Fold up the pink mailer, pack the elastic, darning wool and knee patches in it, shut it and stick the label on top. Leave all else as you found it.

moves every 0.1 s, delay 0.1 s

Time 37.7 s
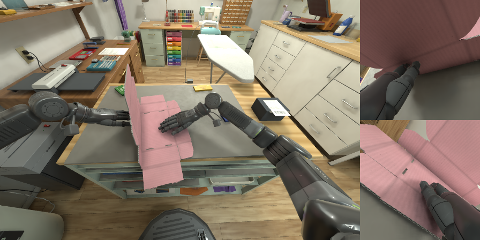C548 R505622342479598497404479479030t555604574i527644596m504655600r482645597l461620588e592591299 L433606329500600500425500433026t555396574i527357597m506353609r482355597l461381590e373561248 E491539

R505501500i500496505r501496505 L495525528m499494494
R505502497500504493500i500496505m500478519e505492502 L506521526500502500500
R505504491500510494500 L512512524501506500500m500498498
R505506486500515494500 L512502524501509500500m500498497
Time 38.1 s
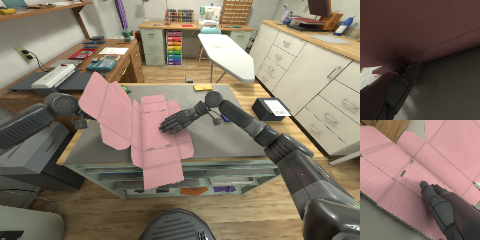C548 R506620341482598498403482482027t555604574i527640600m505652604r483642601l461621588e593589299 L430614339500600499424499435029t555396574i527358598m505346602r482355597l460379588e378565255 E491539

R504507483499517495500i499499501m499481515r499500500 L511498523501510501500i500498497m500499499
R502508483499517495500m499483514r500501499 L510498523500510501500
R500508483499516495500i500501500r500502497 L510498523500510500500i500496496m500498497
R498509482499516494500i500504496m501486512r500503496 L512498523500510499500i501495495e522498526
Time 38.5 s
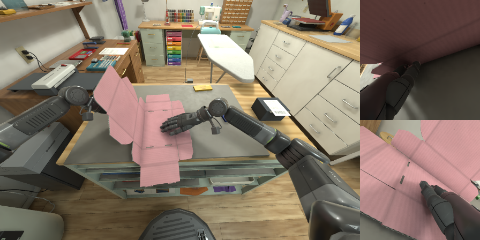C548 R506620336481598502402481504025t555604574i526639601m502649606r482642601l461621588e601589294 L433615348499600499416499445027t555396574i526360599m504349605r482355597l460379588e384567265 E491539

R497509482498516494500i501504496m503485512 L513498522501511500500
R496509482497516494500i501503496m504486511 L514497521501511500500i501495495m501498496
R494509482497516495500m505487511r500501499 L515497520501511500500m501497495
R494509484497512495500m505490509 L514497516500509500500i501496495
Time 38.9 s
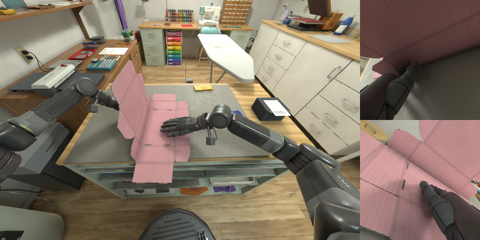C548 R506620331482598505405481523026t555604574i527642599m499648607r482644598l461621588e605589290 L436615356499600500410499456027t555396574i526359600m504348604r482355597l460379588e392567274 E491539

R496509489497506494500i500501498m506492508 Li501495493m501496496
Ri500502497 L496494498501503500500i502494493m501495495l500498497
Rm507491508 L476488488501504500500i502493491m501495495
R504498500498497497500i500503497m508492508 L462482477500506500500i502494492m501498497
